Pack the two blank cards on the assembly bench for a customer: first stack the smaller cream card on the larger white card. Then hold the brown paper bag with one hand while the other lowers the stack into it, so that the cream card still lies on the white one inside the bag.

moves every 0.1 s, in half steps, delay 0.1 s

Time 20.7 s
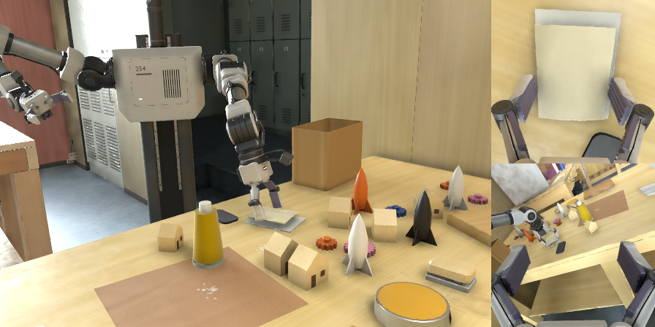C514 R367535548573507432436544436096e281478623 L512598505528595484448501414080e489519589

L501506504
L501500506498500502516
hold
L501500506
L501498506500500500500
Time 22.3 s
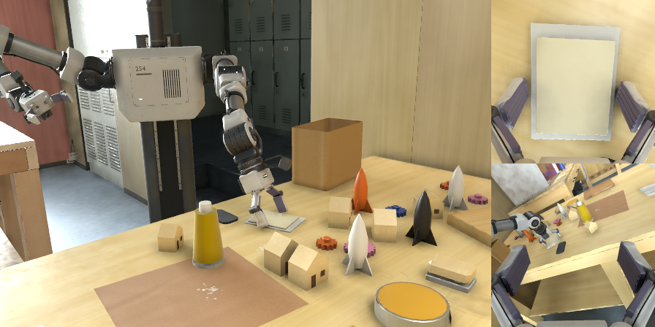C514 R367535549573507432436544436096e281479623 L515602503537590477448500415096e488523589

hold
L501498506500500500492
hold
hold
hold
hold
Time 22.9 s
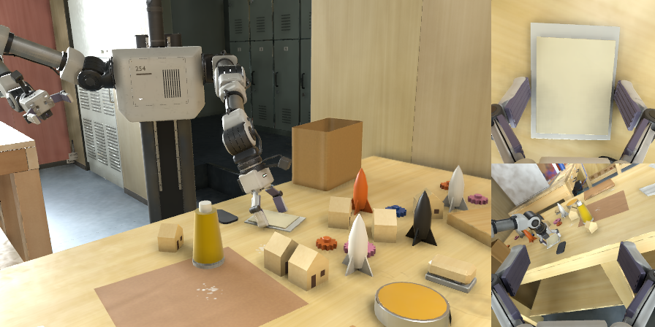C514 R367535549573507432436544436096e281478623 L515602503538590477448500415092e487523589

L502502502500500500496
hold
hold
hold
L501500504
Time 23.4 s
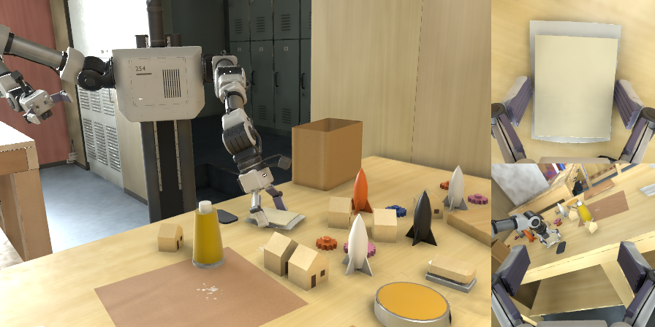C514 R367535549573507432436544436096e281478623 L515601503538590477448500415089e487524589

hold
hold
hold
hold
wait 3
L501490506
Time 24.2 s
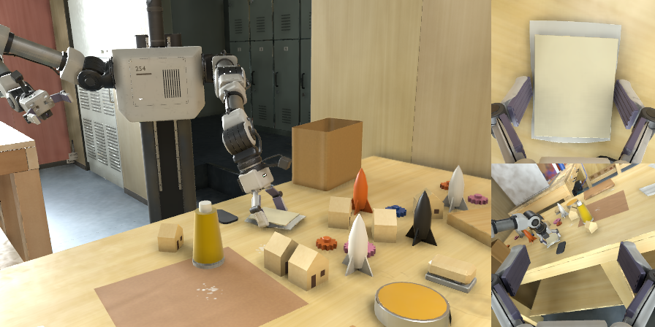C514 R367535549573507432436544436096e281478623 L515601503538590477448500415089e487523589

L501478506
L501462508500500500503
L498458510
L497460508
L499472506500500500497
